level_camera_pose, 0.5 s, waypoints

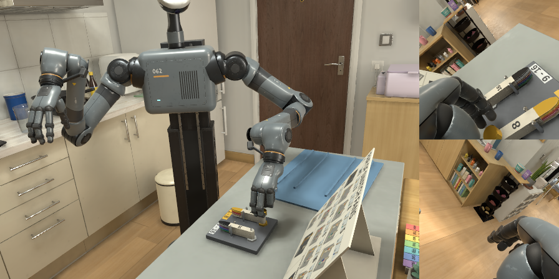R -470 271 900, 1 100 0, -9 0 -100, 96, tips 17 -13 122, 29 106 123, 6 107 125, -18 107 121. L 116 527 826, 0 100 -1, 46 1 89, 35, tips 16 -21 123, 26 -73 124, 6 -73 124, -13 -40 67. Base. Camera 596, -3 34 94, 100 7 0
R382568475501600500491500400096t500500500i500500500m500500500r500500500 L529632456500600499546501589035t500500500i500500500m500500500r500500500 B500500500

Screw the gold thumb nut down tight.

R383568475 L529632457500600500497500600033t500500501i500501500m500501500
